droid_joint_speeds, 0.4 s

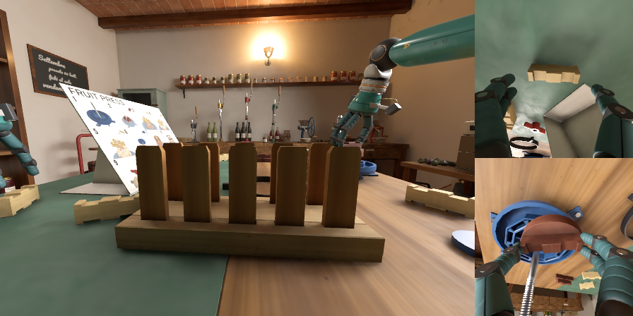R joints 92 84 -56 68 -87 79 87, 630 -485 123, 33 5 -94, -18 98 -1, 86, tips 0 -55 146, 12 48 147, -12 48 147. L joints 109 71 -85 65 -66 80 31, 623 331 69, 4 -22 -97, 97 25 -2, 120, tips 0 69 146, 12 -68 147, -12 -68 147. Torso joints 404. Base. Head -14 8. Camera 188 -22 151, 96 -24 -14, -24 -97 0

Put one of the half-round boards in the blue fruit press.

[0.19, -0.28, -0.13, -0.33, -0.43, 0.08, 0.97, 0.43, 0.000, 0.000, 0.000, 0.000, 0.000, 0.000, 0.000, 0.000, 0.000, 0.00, 0.00, 0.00, 0.01, 0.00, 0.00, 0.00, 0.06, 0.000, 0.000, 0.000, 0.000, 0.000, 0.000, 0.000, 0.000, 0.000, 0.000, 0.000, 0.000, 0.000, 0.00, 0.00]
